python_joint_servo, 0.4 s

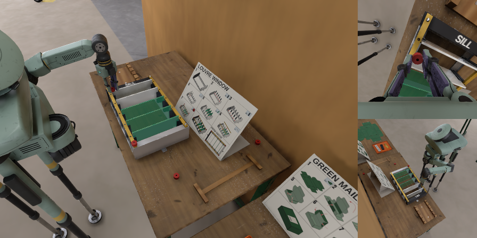R joints -108 110 69 112 62 101 -126, 505 293 161, 0 -1 -100, 91 42 0, 24. Torso joints 607. Base. Camera 392 -670 871, 32 61 -72, 88 -47 0
arm.servo_j([-1.883, 1.926, 1.198, 1.951, 1.089, 1.761, -2.191])
arm.gripper.move(0.024)
torso.move(0.607)
base.move(0.000, 0.000, 0.000)

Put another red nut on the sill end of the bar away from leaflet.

arm.servo_j([-1.925, 1.937, 1.318, 1.793, 1.152, 1.724, -2.648])
arm.gripper.move(0.001)
